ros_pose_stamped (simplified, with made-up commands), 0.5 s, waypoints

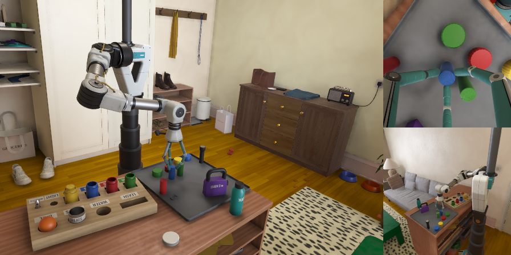R 472 -132 73, 0 0 -100, -2 100 0, 30, tips 0 -22 199, 18 11 200, -18 11 200. Base. Camera 1262 -1061 738, -56 75 -35, 78 62 8
pose: {position: {x: 0.4717, y: -0.1323, z: 0.0728}, orientation: {x: -0.009, y: 1.000, z: 0.001, w: 0.002}}
gripper: {position: 0.0298}
thumb: {thumb_x: 0.0000, thumb_y: -0.0216, thumb_z: 0.1995}
index: {index_x: 0.0182, index_y: 0.0105, index_z: 0.1997}
middle: {middle_x: -0.0185, middle_y: 0.0107, middle_z: 0.1997}
base: {forward: 0.0000, left: 0.0000, turn_left: 0.000}

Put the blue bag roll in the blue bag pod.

pose: {position: {x: 0.4707, y: -0.1345, z: 0.0853}, orientation: {x: -0.009, y: 1.000, z: 0.000, w: 0.000}}
gripper: {position: 0.0123}
thumb: {thumb_x: 0.0000, thumb_y: -0.0122, thumb_z: 0.1965}
index: {index_x: 0.0032, index_y: 0.0024, index_z: 0.1943}
middle: {middle_x: -0.0034, middle_y: 0.0017, middle_z: 0.1944}
base: {forward: 0.0003, left: 0.0005, turn_left: 0.000}
